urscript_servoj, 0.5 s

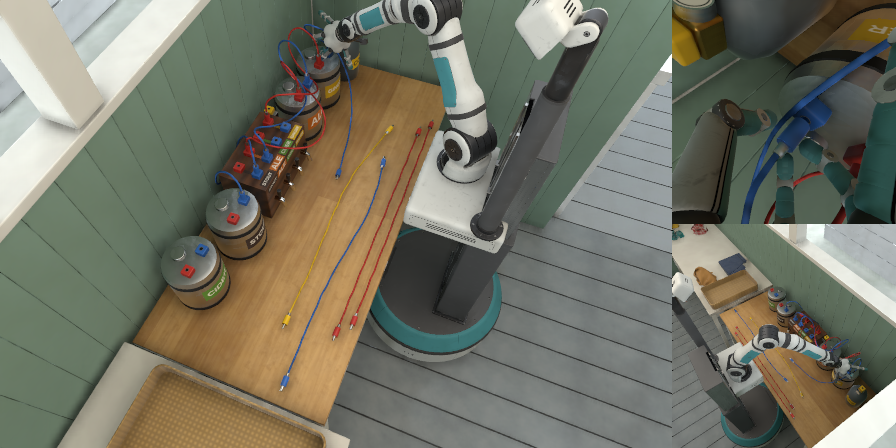R joints 33 31 101 0 4 -94, 663 -387 233, 59 -38 -72, 50 86 -4, 36, tips 0 -25 146, 116 -38 126, 12 22 143, -16 24 144, -101 -32 140. Torso joints 667. Base. Camera 66 958 1395, 20 -47 -86, -92 -38 0
servoj([0.5715, 0.5391, 1.7692, -0.0007, 0.0613, -1.6319])
rq_move(197)
set_thumb([0.000, -0.025, 0.146])
set_index([0.116, -0.038, 0.126])
set_middle([0.012, 0.022, 0.143])
set_ring([-0.016, 0.024, 0.144])
set_little([-0.101, -0.032, 0.140])
set_torso([0.667])
set_base([0.000, 0.000, 0.0000])

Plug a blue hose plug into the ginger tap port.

servoj([0.5743, 0.7723, 1.1953, 0.0027, 0.9565, -1.5812])
rq_move(196)
set_index([0.117, -0.038, 0.125])
set_middle([0.015, 0.022, 0.147])
set_ring([-0.016, 0.021, 0.147])
